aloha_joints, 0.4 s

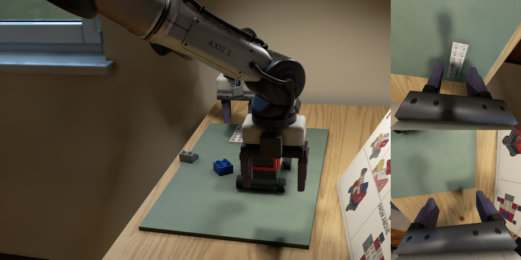R joints 74 29 -113 74 83 -57 -53, 560 -202 112, 0 0 -100, 97 23 0, 77. L joints -1 16 -29 108 14 -99 -46, 341 156 60, 0 0 -100, -98 -21 0, 48. Torso joints 496. Base. Camera 842 -959 537, -45 81 -38, 88 47 -6
[-0.020, 0.278, -0.498, 1.892, 0.239, -1.733, -0.802, 0.51, 1.290, 0.506, -1.978, 1.299, 1.453, -0.986, -0.917, 0.82, 0.496, 0.000, 0.000, 0.000]

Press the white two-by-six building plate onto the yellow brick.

[-0.027, 0.274, -0.511, 1.786, 0.228, -1.624, -0.815, 0.51, 1.290, 0.505, -1.978, 1.299, 1.453, -0.986, -0.917, 0.82, 0.496, 0.000, 0.000, 0.000]
